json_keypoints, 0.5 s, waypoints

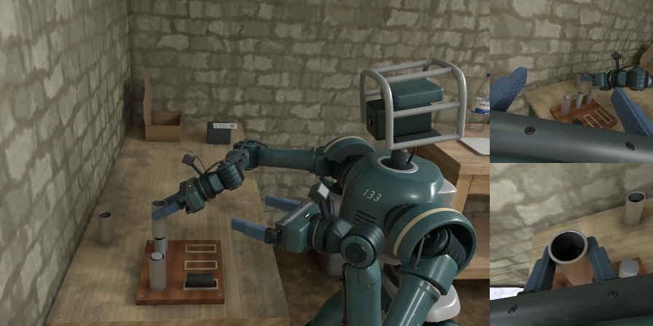R 616 -122 191, 87 -7 -48, -13 -99 -9, 40. L 449 197 357, 68 -73 -7, -73 -68 -3, 110. Base. Camera 664 903 780, -23 -89 -40, -97 23 6
{"right": {"points": [510.7, -113.1, 248.1, 619.6, -92.1, 193.1, 611.8, -151.6, 187.9]}, "left": {"points": [367.2, 284.5, 365.7, 401.8, 152.9, 355.5, 496.6, 241.8, 359.1]}, "base": [0.0, 0.0, 0.000]}

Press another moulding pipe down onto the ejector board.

{"right": {"points": [511.3, -106.7, 249.4, 618.1, -89.3, 191.3, 613.9, -140.4, 191.0]}, "left": {"points": [367.0, 284.5, 365.8, 401.6, 152.9, 355.6, 496.4, 241.7, 359.3]}, "base": [-0.4, -0.2, 0.000]}
